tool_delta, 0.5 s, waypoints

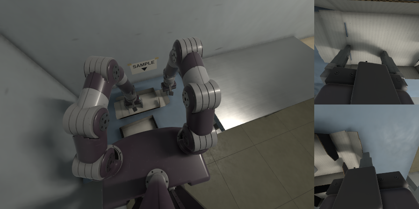R 81 729 476, 4 100 1, 95 -4 31, 0. L -166 758 374, 0 100 0, 99 0 17, 94. Base. Camera 771, 0 89 46, 100 0 0

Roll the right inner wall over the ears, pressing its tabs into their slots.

R500511528501499500501 L500499511502499501501 B500500500
